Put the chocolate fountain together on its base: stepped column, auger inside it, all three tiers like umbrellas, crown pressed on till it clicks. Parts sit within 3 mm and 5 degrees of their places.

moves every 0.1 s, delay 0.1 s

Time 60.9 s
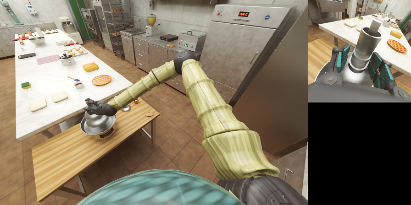C544 R391643386421541545550500587073e539560379

R500500500
hold
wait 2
R509498494
R520496489
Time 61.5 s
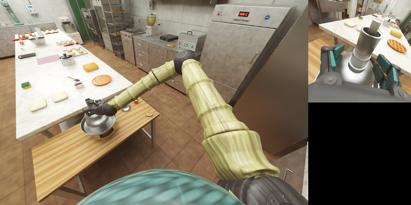C544 R391643386421541545550500587088e539560379

R529495488e525493501
R534497489500500500494e530494501
R535502497500501500500e533499501
R535507507500503500500e531505500
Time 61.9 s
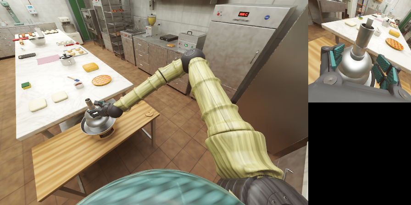C544 R403642381421541545550500587085e549558379

R537513517500505500500e532510500
R537517523500505500500
R533523529500505500500
R529529533500506500500
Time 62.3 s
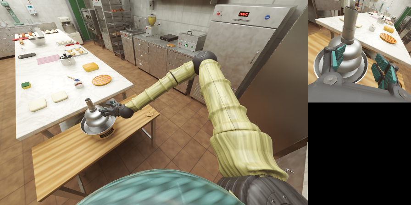C544 R419646387424541550555500584082e564561379

R523532535500506500500
R519533536500505500500
R516535536500504500500
R516535537500504500500
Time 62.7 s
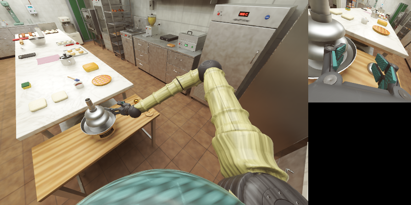C544 R430660402428541556561500579082e573572379

R514536537500505500500e501524499
R512536537500505500500e497524500
R510536536501505500500e498527499
R511536534500505500500e498530498
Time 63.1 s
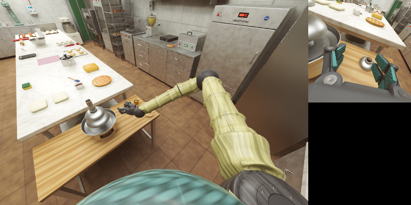C544 R436677419432541561566500575082e574585378

R510529533500504500500
R509527527500504499500
R505520519501503500500
R503512513500502500500
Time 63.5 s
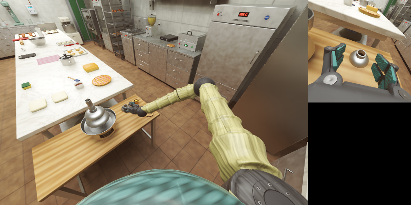C544 R440691433436541565571500570082e573596378

R502506506
hold
hold
hold
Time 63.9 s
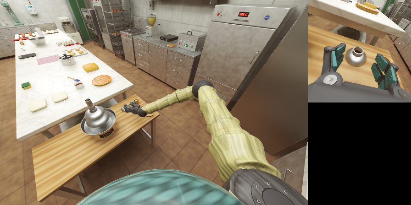C544 R441694437437541566572500569082e572599377

R492504507
R484509515
R478513519
R477513520
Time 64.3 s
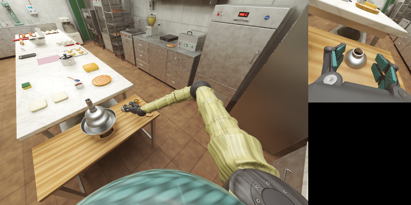C544 R438696440437541566572500569082e568601378

R479511518
R484509515
R490506510
R494503506
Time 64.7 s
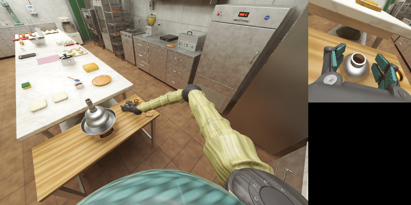C544 R430701449437541566572500569082e558607377

R497501503501501500500
hold
R499500499500500500500
R500500499500500500460
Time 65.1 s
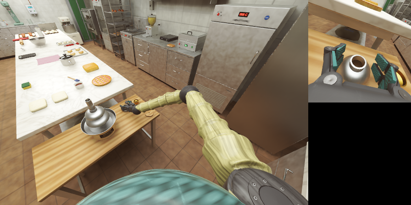C544 R428702450437541567573500569082e555608377

R500500500500500500460
R500500500500500500460
R500500499500500500460
R500500499500500500490
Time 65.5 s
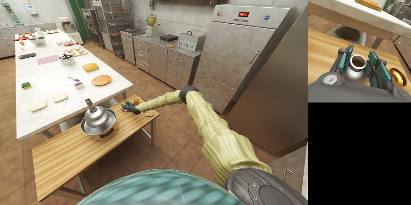C544 R428702450437541566573500569044e555608377

R500500500500500500490
R500500500500500500490
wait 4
R499489500
R499476499e503477505
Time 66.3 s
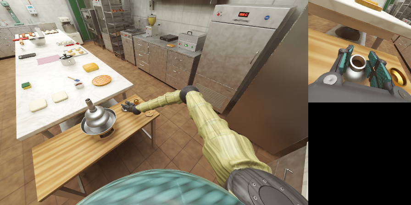C544 R428702450437541566573500569044e555609377

R498462498e504465507
R497454495e504461507
R494450491500499500500e506456505
R491449486500497500500e504456504
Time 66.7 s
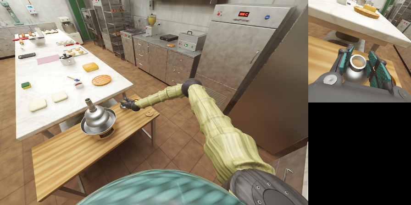C544 R427687449437540567573500569044e557595379

R488450480500496500500e501457503
R486452476500496500500
R485453474500496500500
R484452474500496500500
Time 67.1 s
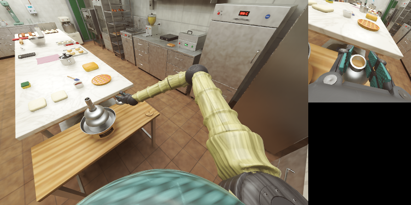C544 R423665441434540563569500572044e558575380

R483454473499496500500
R483455473500496500500
R484454473500496499500e493457495
R485454474500496500500e492455493
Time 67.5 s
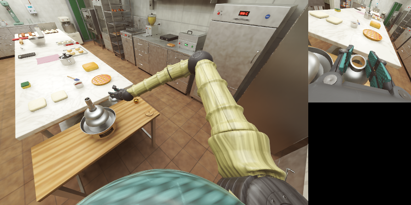C544 R416644429430540559565500576044e557558379

R484454474500496500500e492457491
R484456473500496500500e493462490
R484453474500496500500e493459488
R484454474500496500500e491458486
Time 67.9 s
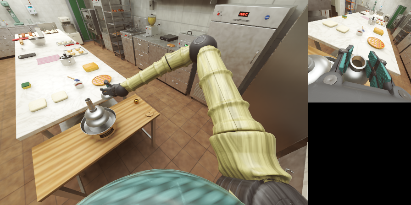C544 R409626418427541555560500580044e554542376

R483455471500496500500e491459485
R482457470500496500500
R482464469500496500500
R482474467500496500500
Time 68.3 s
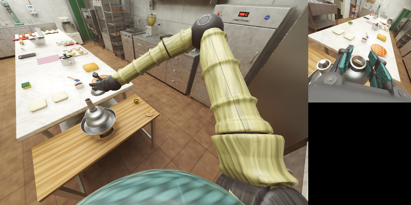C544 R402607405424541551556500583044e550524369

R481486467500496500500
R482498470500496500500
R485510475500497500500
R490518482
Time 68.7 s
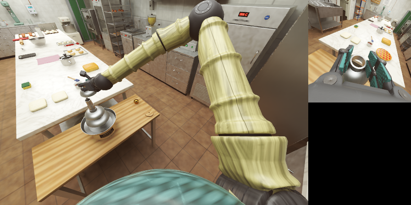C544 R394601391421541546551499586044e544518366

R494525490500499500500e490519508
R497529495e493524510
R499524498e497521509
R501515500e499513505
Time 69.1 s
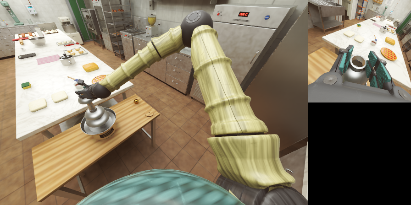C544 R391611386421541545549499587044e539525369

R501507500
hold
hold
R500501500
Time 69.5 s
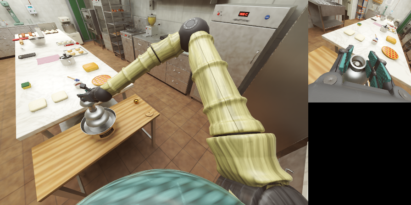C544 R391615386421541545549499587044e539529371

R500503499
R501504499
R500504499
R500504500
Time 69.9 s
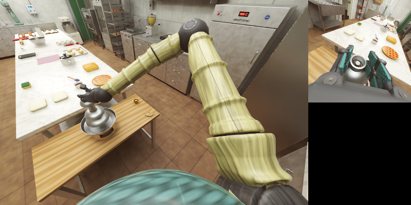C544 R391616386421541545549499587044e539530371

R500504500
hold
hold
hold
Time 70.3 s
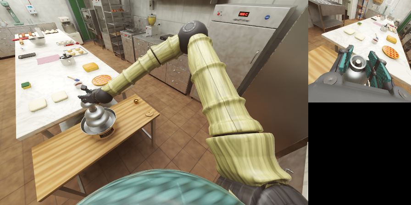C544 R391618386421541545549499587044e539531372

R500510499
R500520499
R500523500
R500520500
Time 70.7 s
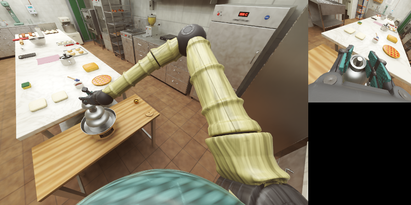C544 R391622386421541545549499587044e538535373

R500514499
R500510499500500500538
hold
hold
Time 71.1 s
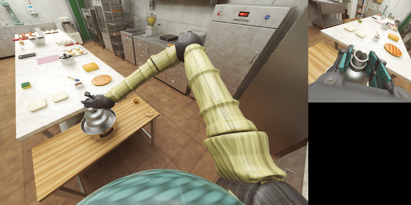C544 R391629386421541545549499587045e538542375

hold
R500500499
hold
hold
hold
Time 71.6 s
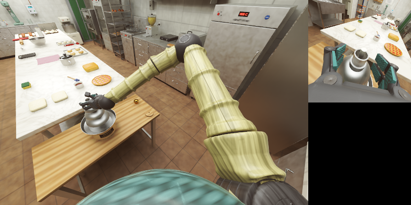C544 R391629386421541545549500587082e538542375

R509498495e505494499
R519496490
R526495488
R530497490500500500510
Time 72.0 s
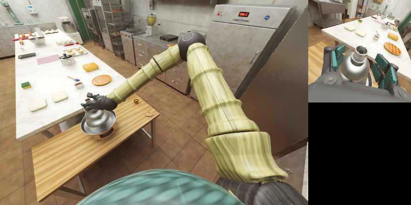C544 R397629383421541545549499587082e541540375

R529502499500501500500
R525507510500503500500
R524513522500504500500
R525517531500505500500e521513503
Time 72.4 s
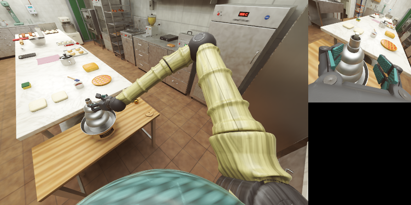C544 R409630384422541547552499586092e552541376

R527521536500507500500
R527523537500508500500
R526525537500508500500
R526527536500507500500
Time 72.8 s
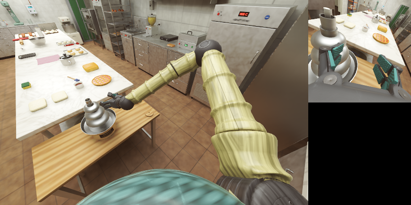C544 R421639400427541555560500580092e561548377

R526530535500506500500
R525531534500506500500e513525503
R524532533500506500500e511523502
R524532532501506500500e512524501
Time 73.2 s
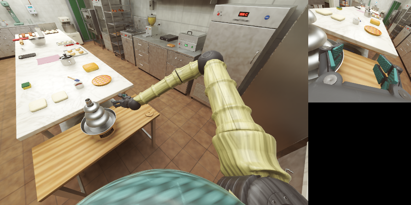C544 R432653416433541562568500574092e569560378

R524534532501506500500
R523533532500506500500
R524535531500506500500
R524535531500506500500
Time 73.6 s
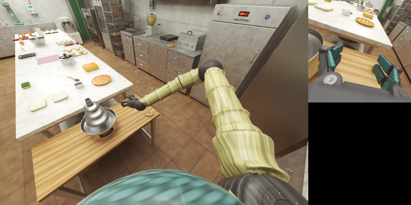C544 R442667430438541567574500568092e573571379

R523534531500506500500
R523534531500507500500
R523534530500507500500e499525499
R523534530500506500500e497524499
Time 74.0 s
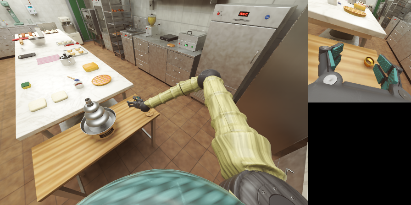C544 R453683444445541573580500560092e576583378

R520530527501506500500e498523498
R517526523500505500500
R512518516500504500500
R508511510
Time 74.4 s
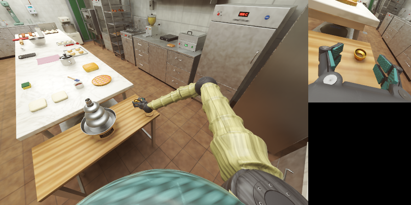C544 R461696456451541577584500554092e575594377

R503505504
hold
hold
hold
hold
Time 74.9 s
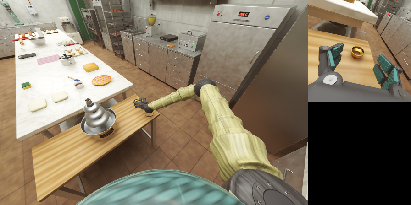C544 R463698457452541578585500553092e575597377

hold
R493504508
R487509517
R483513522
R482514523
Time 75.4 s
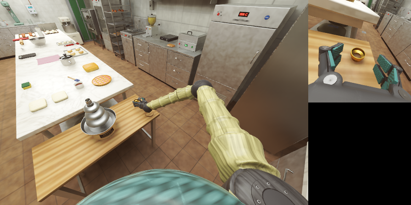C544 R459701462452541578585500553092e571599377

R485512521
R489509517
R492505512
R496504507
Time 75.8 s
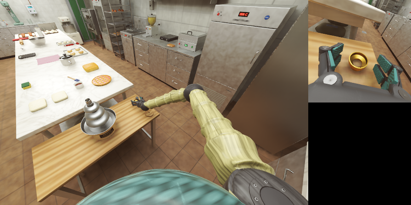C544 R453706471452541578585500553092e561606377

R498501503
R499500501
hold
R500500500500501500460
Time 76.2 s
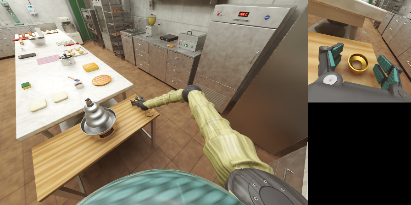C544 R452707473452541578585500553092e559607377

R500499500500501500460
R500499500500500500460
R500500500500500500460
R500500499500500500460
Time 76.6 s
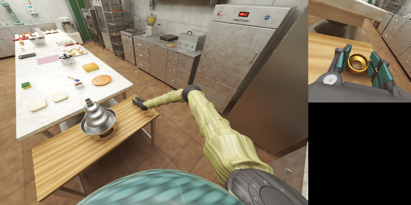C544 R452706473452541578585500552054e558607377

R500500499500500500490
R500500500500500500490
R500500500500500500490
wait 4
R500489500
R499477499
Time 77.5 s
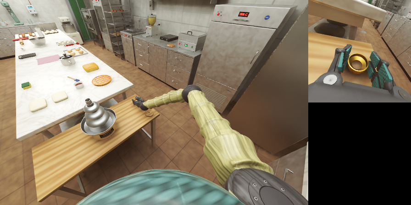C544 R452706473452541578585500552053e558607377

R495466495500499500500e504469506
R491462488500498500500
R486460481500496500500
R481460474500495500500
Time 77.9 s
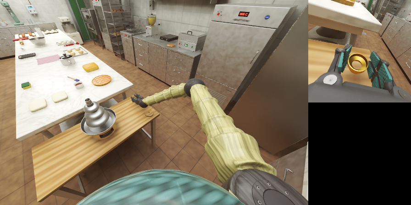C544 R451693470451540577585500553053e561595379

R478460470500495500500
R476460469500494500500
R476459468500494500500
R477459468500494500500e496462500
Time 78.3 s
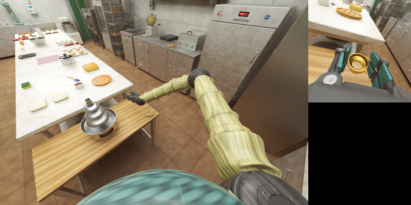C544 R442676458445540574580500560053e563581380

R477459468500494500500e495462499
R476460469500494500500
R476460469499494500500
R477460469499494500500
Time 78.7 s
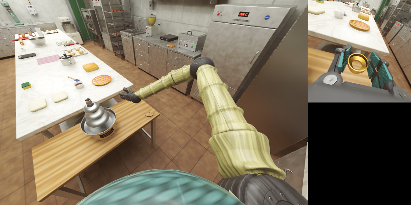C544 R432659444439540569575500566053e562566380

R478460469500494500500
R477459468500494500500
R477460469500495500500e488462492
R476460469500495500500e487462491
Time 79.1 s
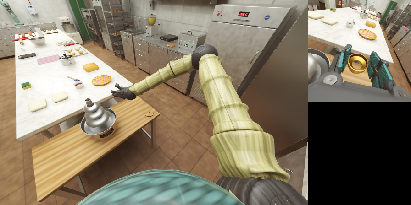C544 R422641430434541563569500573053e560551378

R477460469500494499500
R477459468500494500500
R477460468500494500500
R477460468500495500500
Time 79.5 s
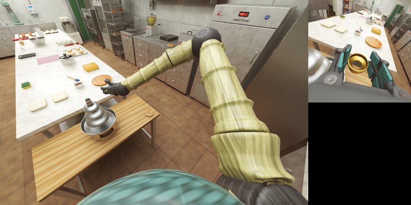C544 R412623416429541557563500578053e554535374

R475462466500495500500
R475468464500495500500e482469486
R475478465500494500500e481478489
R476488467500494500500e483488493
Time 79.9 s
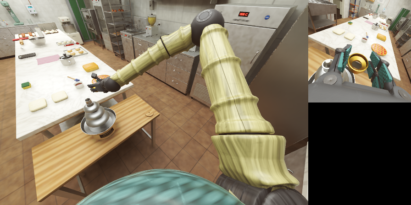C544 R402608402425541552556500583053e548521368

R479498470500495500500
R482505475500496500500
R488513483
R494518491
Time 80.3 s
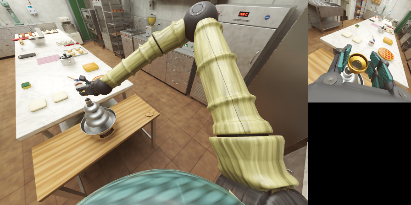C544 R392606388421541546550499587053e540519366

R497517496
R499513499500499501500
R500508500
hold
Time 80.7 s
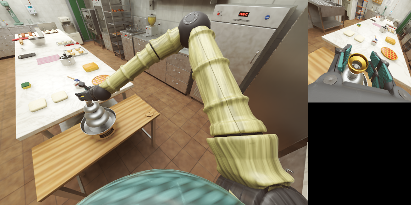C544 R391613386421541545549500587053e538525369

hold
hold
R501501500500500499500
R501503500
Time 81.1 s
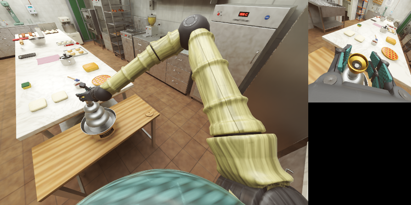C544 R391614386420541545549500587053e538527370

R500504499
R500505499
R500505500
R500504500
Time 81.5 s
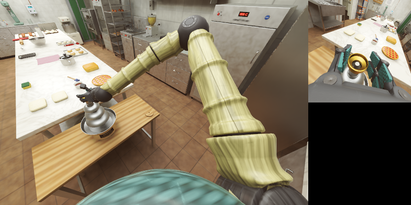C544 R391616386421541545549499587053e538527370

hold
hold
hold
R500502499
R500504500
